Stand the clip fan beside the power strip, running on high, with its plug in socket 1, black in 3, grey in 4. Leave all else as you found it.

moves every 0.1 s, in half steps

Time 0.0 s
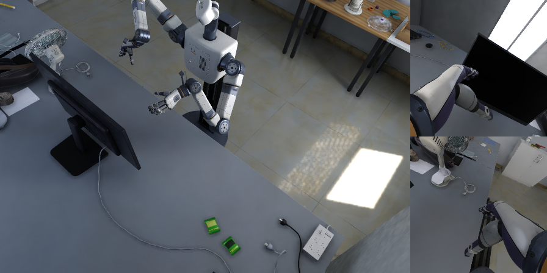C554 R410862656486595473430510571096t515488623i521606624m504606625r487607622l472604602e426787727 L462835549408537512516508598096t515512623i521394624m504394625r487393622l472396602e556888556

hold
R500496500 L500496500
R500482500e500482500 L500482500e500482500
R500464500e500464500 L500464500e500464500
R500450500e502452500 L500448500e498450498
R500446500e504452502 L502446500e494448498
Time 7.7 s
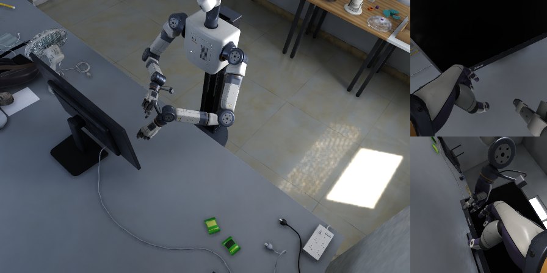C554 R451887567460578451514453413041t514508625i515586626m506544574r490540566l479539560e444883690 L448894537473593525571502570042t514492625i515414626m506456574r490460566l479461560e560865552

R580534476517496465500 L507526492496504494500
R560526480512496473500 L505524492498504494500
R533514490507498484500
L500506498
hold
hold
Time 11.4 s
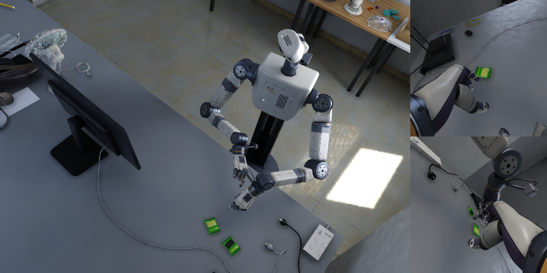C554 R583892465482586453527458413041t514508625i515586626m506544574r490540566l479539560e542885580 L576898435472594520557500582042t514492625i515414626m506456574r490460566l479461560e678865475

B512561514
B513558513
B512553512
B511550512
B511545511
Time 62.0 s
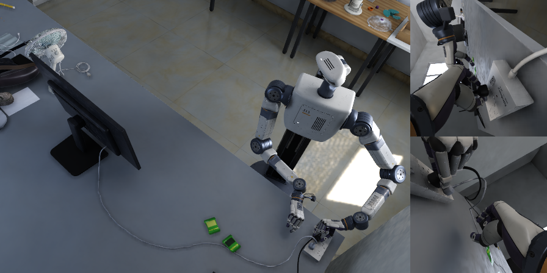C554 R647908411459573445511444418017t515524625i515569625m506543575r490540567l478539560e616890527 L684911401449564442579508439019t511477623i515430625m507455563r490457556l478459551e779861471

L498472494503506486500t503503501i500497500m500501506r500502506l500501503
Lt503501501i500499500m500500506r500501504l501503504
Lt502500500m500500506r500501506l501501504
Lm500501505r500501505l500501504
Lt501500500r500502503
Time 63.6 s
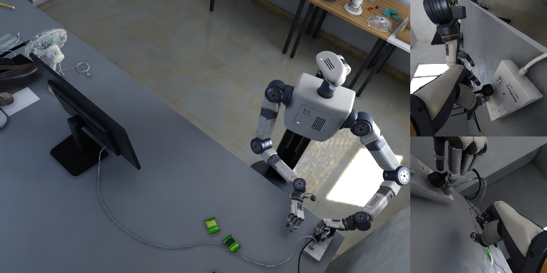C554 R647908411459573445511444418017t515524625i515569625m506543575r490540567l478539560e616890527 L683908401456574450579506438017t515476624i515431626m507457574r490460566l478461559e778855463

L496496494536498469500t500497500i500505500m500500501r500500501l501500500
L494496494536498471500t500498501i500502501r500500501
L494496494536498471500i499499502l500500501
L494498494530498476500t500498500
L496498496521498481500t502482495i503519494m500500499r500500499l500500499
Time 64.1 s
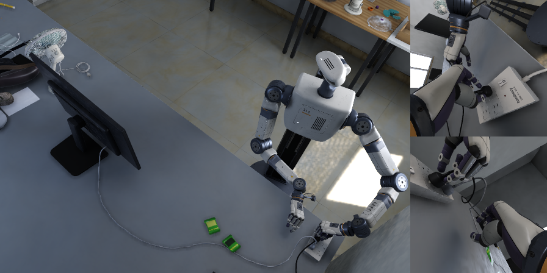C554 R647908411459573445511444418017t515524625i515569625m506543575r490540567l478539560e616890527 L683908401477594475581504441008t515470625i515438626m507457575r490460566l479461560e769852452

L498500498511500491500t500498500i500501500m499500500r499500500l500499500
L498500500504500496500l500500501
Lt499506502i499493502l500500501
L498502498t499503501r500500501
Lt500501500i500498500
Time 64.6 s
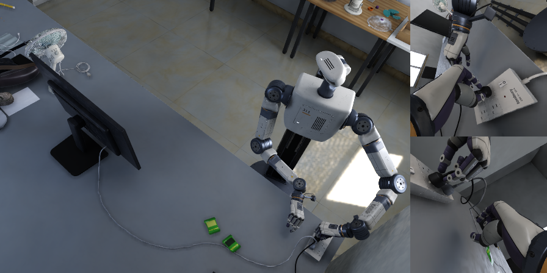C554 R647908411459573445511444418017t515524625i515569625m506543575r490540567l478539560e616890527 L683908401481596479581503442005t515468625i516439626m506457575r490460566l479461560e766852450

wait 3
Lr500499501
hold
Lr501499501
hold
hold
Lr500500501
R500500500
R499494518e479502507 L500506498r499500501
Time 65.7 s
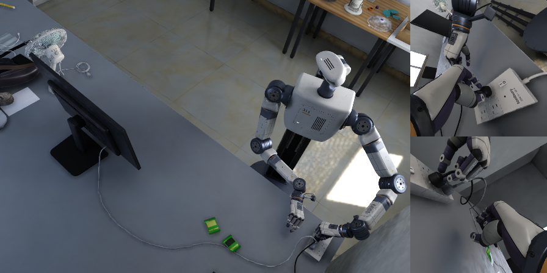C554 R647908411459573445511444418017t515524625i515569625m506543575r490540567l478539560e616890527 L683908401481596479581503442006t515468624i516439625m506457575r491460566l479461560e766852450

R495486546e461506519 L500514498e498500496
R481478569e451510541 L500522500r499500501
R466472582e450512561 L504526502
R448466581e443508568 L506530502t500499500
R435462574e435502566 L506536502
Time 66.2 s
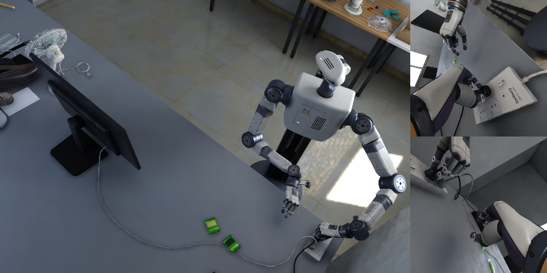C554 R641902428460573445511444418017t515524625i515569625m506543575r490540567l478539560e604892538 L683910400480596478581504442006t515469624i516439625m506457575r490460566l479461560e766852450

R444472548 L504536502
R471486520 Lm501500500
Lr500501501
Lt501498500
hold
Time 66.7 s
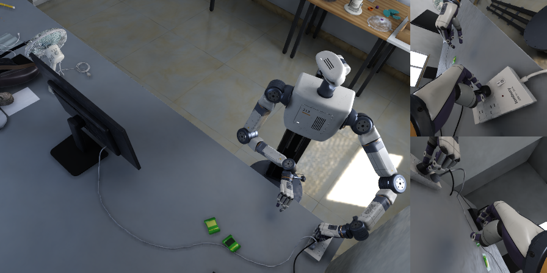C554 R634898434460573445511444418017t515524625i515569625m506543575r490540567l478539560e598892544 L683911400480595478581504442006t514469624i515438625m507457574r490460566l479461560e766853450

Lt501498500i500501501
Lt501497500r501500501
R500504494 Lm499500500
R499504492
R499504492 Li500501499
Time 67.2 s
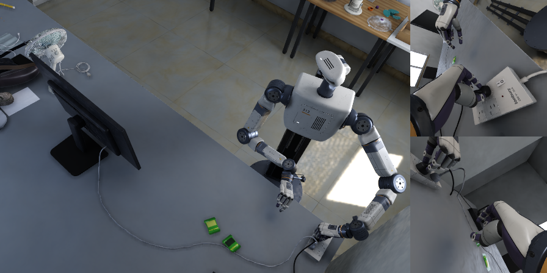C554 R633898434459573445511444418017t515524625i515569625m506543575r490540567l478539560e598892543 L683911401480595478581504442006t514468625i515438626m506457574r491460566l479461560e766853450

Lt502497499
Lm500499499r499500502
hold
hold
R470484524 L504536500
R445470546 L506542500t502497500m500501500
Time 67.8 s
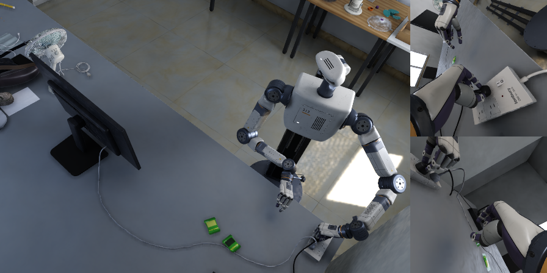C554 R632897435460573445511444418017t515524625i515569625m506543575r490540567l478539560e596891545 L683911400480595478581504442007t514468624i515438625m506456574r490460566l479461560e766853450

R449476540 L506544500
Lt502494499i501506499r500500499l500500499
Lt502493498i501508498m500501498r500500498l500500498
Lm500500497r500500497l500500497
Lm500500497
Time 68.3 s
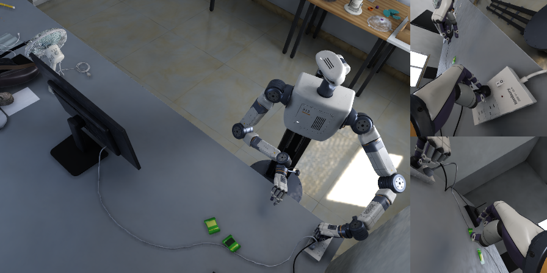C554 R626894441460573445511444418017t515524625i515569625m506543575r490540567l478539560e591890550 L683911401479595478581504442006t514468624i515438625m506456572r490459564l478461558e766853450

Lr500500498l501499498
Lt502493499
R501504490
Lr500500501
hold
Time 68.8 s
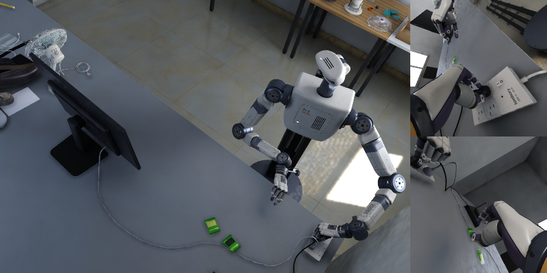C554 R626894441459573445511444418017t515524625i515569625m506543575r490540567l478539560e591890550 L683911401480595478581504442006t514468624i515438625m506456571r490459562l479460556e766853450

R499504492
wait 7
Re508502505
Re538514523
Re573522539
Re595524549
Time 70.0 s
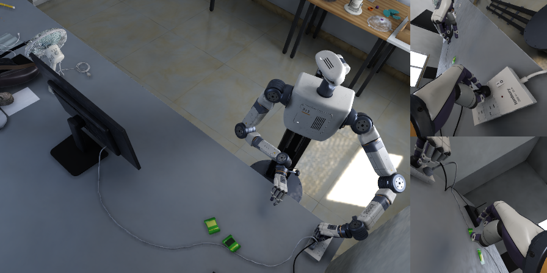C554 R625894441460573445511444418017t515524625i515569625m506543575r490540567l478539560e598892554 L683911401480595478581504442006t514468624i515438625m506456571r490459562l479460556e766853450

Re599518545
Re603512541
Re606504536
Re606498530
Re607492524
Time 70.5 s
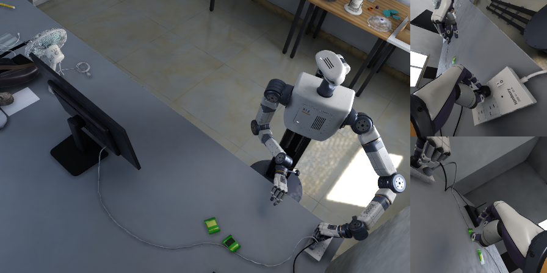C554 R625894441460573445511444418017t515524625i515569625m506543575r490540567l478539560e622895563 L683911401480595478581504442006t514468624i515438625m506456571r490459562l479460556e766853450

R496502498e585490518 L506538498t502493499i501506499
R479492511e513496519 L504526498t502499500i501501500m500501500r500501501l500501501
R460482527e432504523 L504512500502500500500t502509500i500491500m500500502r500500502l500500502
R439470546e371502533 L509498509496500504500t502515501i500485500m500501503l500500502
R425462561e360490544 L517484517489500507500t501516501i499485500m500500502r500500502l500500502
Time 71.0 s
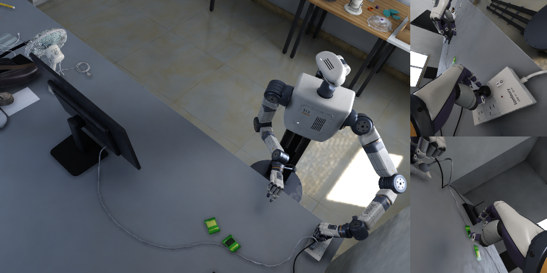C554 R620892445459573445511444418017t515524625i515569625m506543575r490540567l478539560e620894569 L683911401479595478581504442013t515472624i516434625m506456572r490459563l479460558e768853451

R421456571500496500500e372474557 L524472530485498511500t500509500m500500502r500500503
R427464567500488498500e377460563 L525466538483498515500t500503500i500498500m500500501r500501503
R451482547501470492500e354440558 L523466546479496515500r500501501
R472498526497454486500 L513468549479490513500
R483508519490450473500 L490470555481482507500
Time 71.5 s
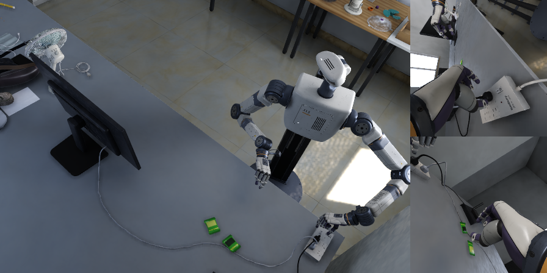C554 R605884459474574439523443421017t515524625i515569625m506543575r490540567l478539560e584883583 L688903410471587461583503444030t515484625i515423625m506456575r490460566l478460559e783844461

R484508521485456463500 L468472560486476503500
R484504525477472454500 L450472561488474501500
R484500525474486448500 L442476558488472501500
R484500527472500446500 L434484551488470501500
R484498529470510446500 L429488543486468501500
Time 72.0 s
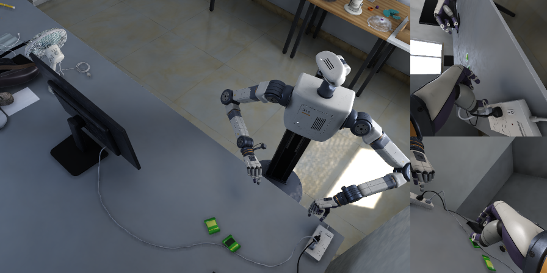C554 R602884464515562423512422439017t515524625i515569625m506543575r490540567l478539560e574870595 L677896424480582446593498464030t515484625i515423625m506456575r490460566l478460559e785845464

R484496533468518448500 L423496533486468501500
R481494535468522450500 L422502525488468501500
R479494537469526452500 L418508520488468501500
R479494539469528454500 L416510518486468499500
R481494541469530456500 L416510518486470499500
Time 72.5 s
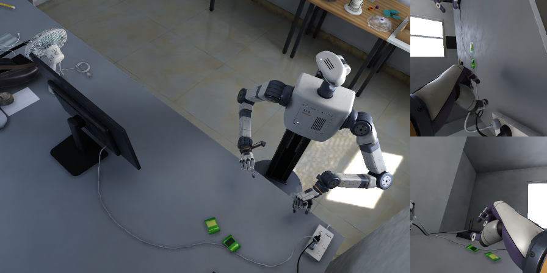C554 R597881472519531407466413464017t515524625i515569625m506543575r490540567l478539560e602877605 L658897430496576435599497490030t515484625i515423625m506456575r490460566l478460559e762874469

R483494543469532456500 L418510518488470499500
R481494545469534458500 L418510518488472499500
R481494545469538458500e615502496 L416510518486472499500
R481496545471540460500e611498488 L416510518486470499500
R481496545473540462500e599494485 L416510518488470501500
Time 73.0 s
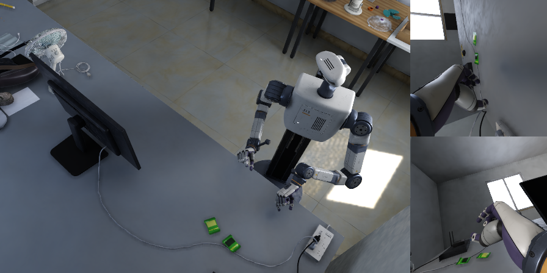C554 R592878483496503400431428501017t515524625i515569625m506543575r490540567l478539560e630878606 L638899434514568428599496516030t515484625i515423625m506456575r490460566l478460559e732889479

R481498545473540462500e577492487 L415510518488470501500
R481498545475542462500e553492488 L416510518488472499500
R481500543477544460500e541496487 L420510518488474499500
R483500539479542462500e533498484 L429508517488476499500e409488516
R486502533482536469500e527502484 L439506514490480501500e422482494
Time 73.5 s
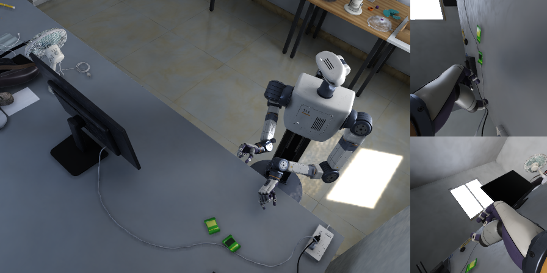C554 R585877494459490409419458541017t515524625i515569625m506543575r490540567l478539560e645876603 L618901438532561428592499539030t515484625i515423625m506456575r490460566l478460559e705890487

R488502523488528475500e519502485 L451506509492484501500e439478482
R493502514493516485500e511504491 L472504504496490500500e463486485
Re504502494 Le484492493
hold
R500498500
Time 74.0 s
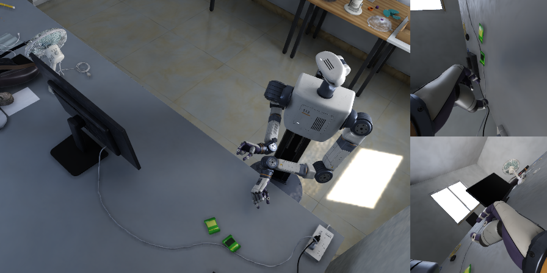C554 R583878498446490416421470554017t515524625i515569625m506543575r490540567l478539560e647876601 L612901439538559428588500547030t515484625i515423625m506456575r490460566l478460559e696887484

L500502500
hold
Rt500499500i500502501
Rt500493501i500510502m499501506r500499503
Rt500480502i502519502m498509530r499500521l501497512
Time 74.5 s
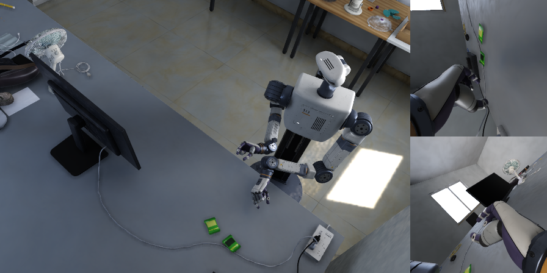C554 R583878498447490416421470554020t515522625i515572626m506543576r490540567l478539560e647876601 L612901439537559428589500546030t515484625i515423625m506456575r490460566l478460559e696887484

Rt500470500i502529499m497536547r497524548l500508536
Rt500472497i504526497m498558540r498553551l494539547
Rt500482496i505516496m500552519r498564531l492562530
Rr500540507l493555506
Rt500497499m500511499r500520498l498529493
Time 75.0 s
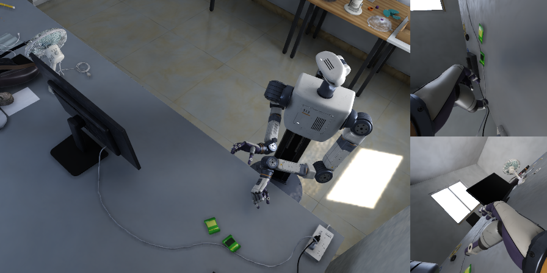C554 R583878498447490416421470554096t515489623i521602625m504603625r487599623l472594608e647876601 L612901439537559428589500546030t515484625i515423625m506456575r490460566l478460559e696887484

Rm500504500r500508498l500511495
hold
hold
Le501496486
Le502492476
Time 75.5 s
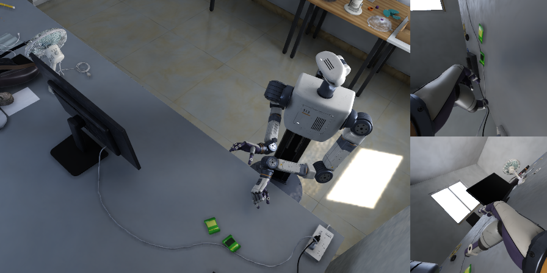C554 R583878498447490416421470554096t515488623i521601626m504607625r487607621l472604602e647876601 L612901439537559428589500546030t515484625i515423625m506456575r490460566l478460559e696887484

hold
hold
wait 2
B500499500
B499495500
B497489501
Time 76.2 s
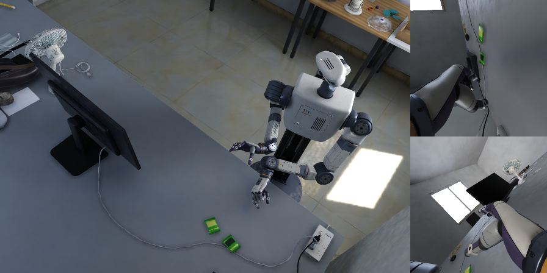C554 R583878498447490416421469554096t515488623i521601626m504607625r487607621l472604602e647876601 L612901440537559428589500546030t515484625i515423625m506456575r490460566l478460559e696886482

B495483501
B493478501
B492473501
B491467501
B489462502
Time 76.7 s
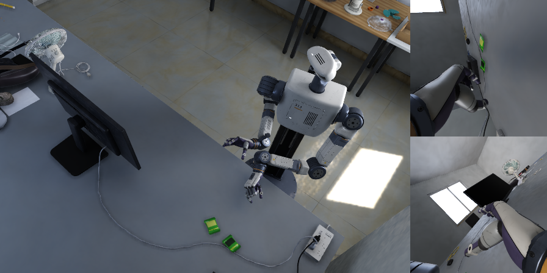C554 R574878505447490416421469553096t515488623i521601626m504607625r487607621l472604602e636876610 L603901447538559428588500547030t515484625i515423625m506456575r490460566l478460559e686886491

B487457502
B486453502
B484448502
B483444503
B482441503
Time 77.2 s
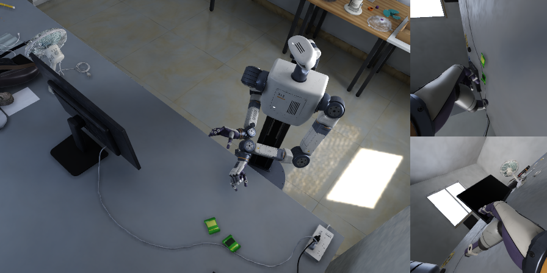C554 R552878524448490415421469553096t515488623i521601626m504607625r487607621l472604602e615876628 L582901466538559429588500547030t515484625i515423625m506456575r490460566l478460559e665886509

B481439503
B480435503
B480434503
B479433503
L500500500 B478432503
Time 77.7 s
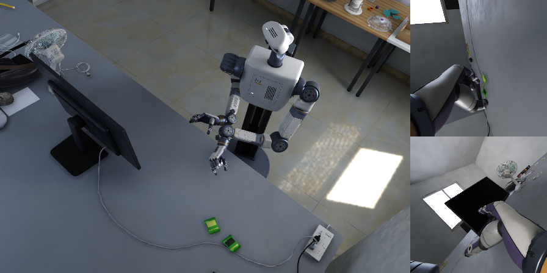C554 R524878547449490415420470552096t515488623i521601626m504607625r487607621l472604602e586876652 L555901489539559429587500548030t515484625i515423625m506456575r490460566l478460559e638886533

B478431503
B478430503
B477429503
B477431503
B478432503
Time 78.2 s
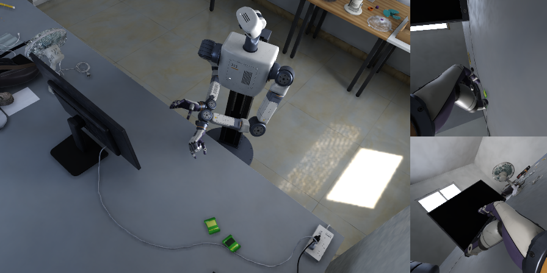C554 R495878572450490414419470551096t515488623i521601626m504607625r487607621l472604602e555876677 L526901515540559430587500549030t515484625i515423625m506456575r490460566l478460559e609886560

B478433503
B478437503
B479438503
B481441503
B481445503
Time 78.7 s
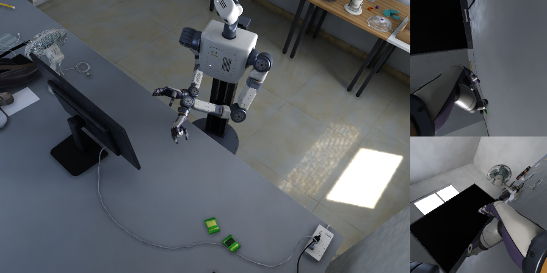C554 R468878595451490414419470550096t515488623i521601626m504607625r487607621l472604602e527876700 L500901538541559430586500550030t515484625i515423625m506456575r490460566l478460559e582886583

B482449502
B484453502
B485458502
B487462502
R502500498 B489467502
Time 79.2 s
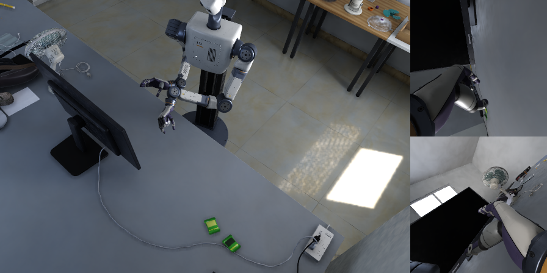C554 R449878611451490413418470549096t515488623i521601626m504607625r487607621l472604602e507876717 L481901554541559430586500551030t515484625i515423625m506456575r490460566l478460559e563886601

B490472501
B492477501
B494483501
B496490500
B498495500
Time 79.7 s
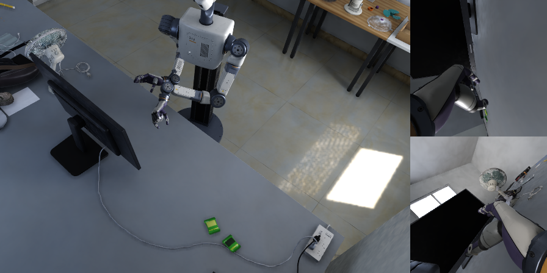C554 R440878619452490413418470549096t515488623i521601626m504607625r487607621l472604602e498876725 L472901562542558430586500551030t515484625i515423625m506456575r490460566l478460559e554886609

B499497500
B498494500
B496489501
B493482501
B491476501
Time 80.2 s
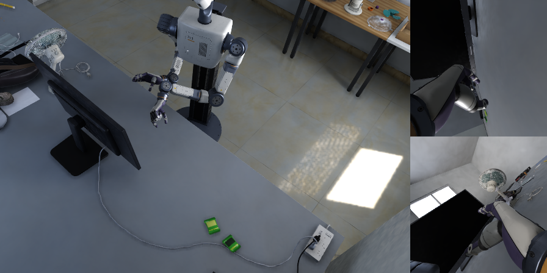C554 R436878621452490413418469549096t515488623i521601626m504607625r487607621l472604602e494876728 L469901565542559431586500552030t515484625i515423625m506456575r490460566l478460559e550886612

B490470501
B488466502
B486462502
B485457502
B483453502
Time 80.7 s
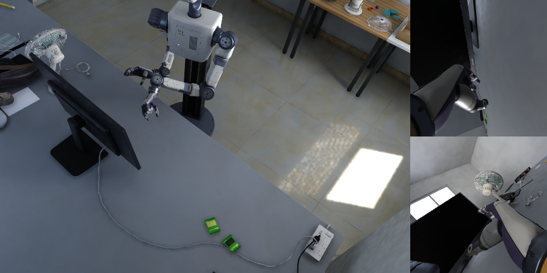C554 R421878634452490413418470548096t515488623i521601626m504607625r487607621l472604602e478876741 L454901578542559431585500552030t515484625i515423625m506456575r490460566l478460559e535886625

B480448503
B480445503
B479442503
B477439503
B476436503
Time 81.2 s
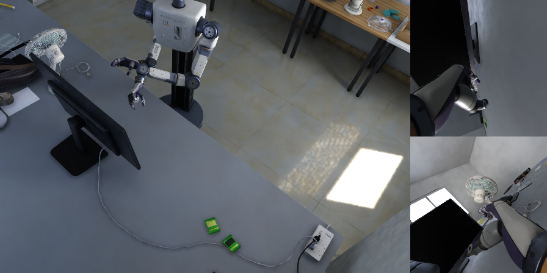C554 R397878654453490412417469547096t515488623i521601626m504607625r487607621l472604602e453876762 L430901598543559431585500553030t515484625i515423625m506456575r490460566l478460559e511886647

B475434503
B474433503
B474432504
B474432504
B473431503
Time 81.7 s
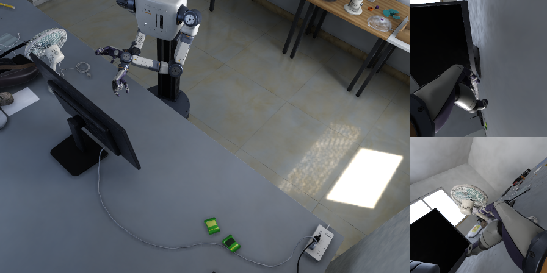C554 R368878679455490412417470546096t515488623i521601626m504607625r487607621l472604602e423876787 L402901623544559432584500554030t515484625i515423625m506456575r490460566l478460559e482886672

B473431503
B473432503
B473434504
B474436503
B475438503
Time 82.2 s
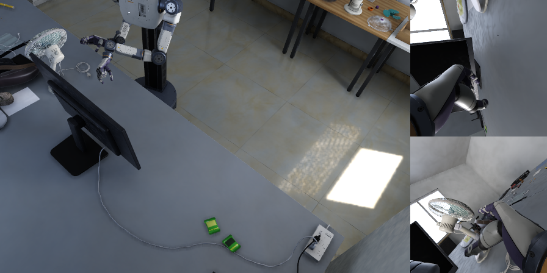C554 R339878703456490411416470545096t515488623i521601626m504607625r487607621l472604602e392876812 L374901648545559432583500555030t515484625i515423625m506456575r490460566l478460559e453886699

B476441503
B477444503
B478447503
B480450502
B482455502
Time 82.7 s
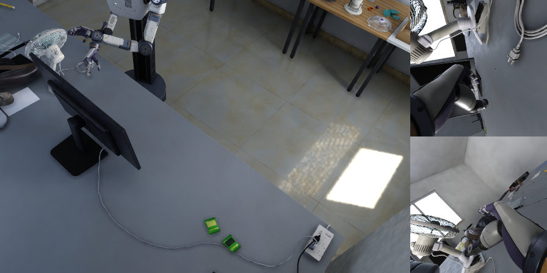C554 R315878724457490411416470544096t515488623i521601626m504607625r487607621l472604602e367876833 L350901669545558433583500556030t515484625i515423625m506456575r490460566l478460559e429886720

B482459502
B484465502
B487469502
B490474501
B491479501
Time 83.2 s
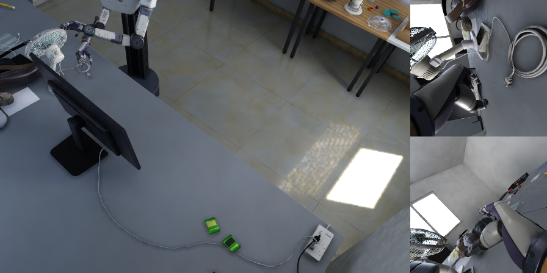C554 R300878736457490410415470544096t515488623i521601626m504607625r487607621l472604602e351876846 L335901682546559433582500557030t515484625i515423625m506456575r490460566l478460559e414886733

B493485501
B496490501
hold
hold
hold
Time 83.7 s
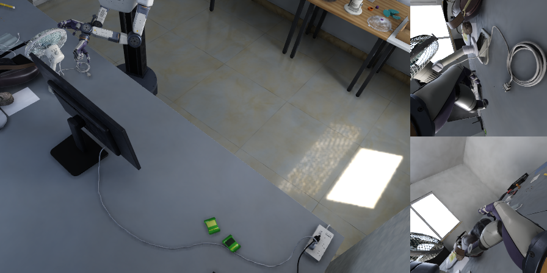C554 R296878739457490410415470544096t515488623i521601626m504607625r487607621l472604602e347876849 L332901685546559433582500557030t515484625i515423625m506456575r490460566l478460559e411886737

hold
hold
hold
hold
hold
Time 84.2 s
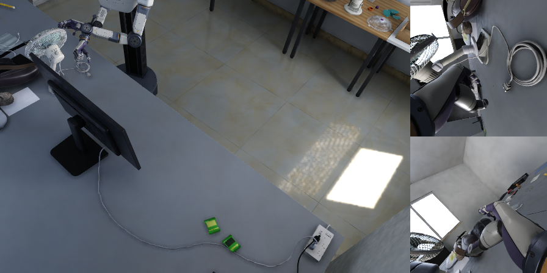C554 R296878739457490410415470544096t515488623i521601626m504607625r487607621l472604602e347876849 L332901684546559433582500557030t515484625i515423625m506456575r490460566l478460559e411886736

hold
hold
hold
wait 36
L506544494500496500500t500495500i500505500e510494479
L513586487500492500500e517486459
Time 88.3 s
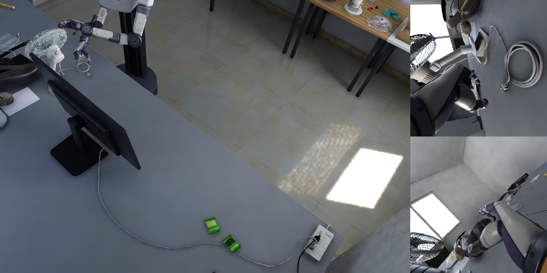C554 R296878739457490410415470544096t515488623i521601626m504607625r487607621l472604602e347876849 L333906684547559434581500558026t515482625i515425625m506456575r490460566l478460559e411886735

L517604483500492500500t500495500i500505500e515482453
L513586487502494500500t500495500i500505500e508488472
L509562493t500495500i500505500e503496490
L504536498t500495500i500505500
Lt500495500i500505500
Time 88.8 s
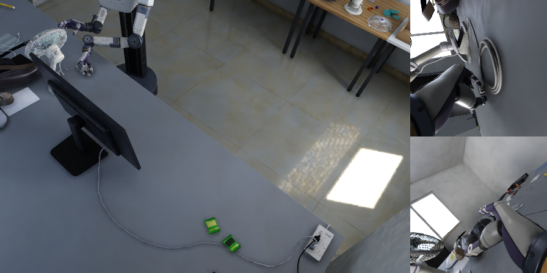C554 R296878739457490410415470544096t515488623i521601626m504607625r487607621l472604602e347876849 L335923682550559436579500561015t515475625i516432625m506457575r490460566l478460559e413884729

L500504500t500495500i500505500e501496490
Lt500495500i500505500e499492482
Lt499495500i500505500
L500500500t499495500i500506500
Lt500499500i500502500
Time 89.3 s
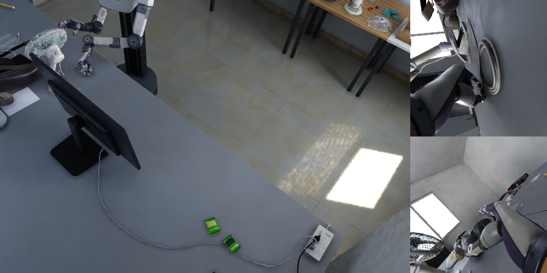C554 R296878739457490410415470544096t515488623i521601626m504607625r487607621l472604602e347877849 L335923682549559436579500561007t515469625i515438626m506457575r490460566l478460559e413883727

Lt501487496i502513496m500500498r500500499
Lt503475490i504524489m500500497r500500497l500500498
Lt504466484i506532483m500500497l501500497
Li506531484m500500497r500500497
Lt504467485i506532484m500500497r500500497l501499498
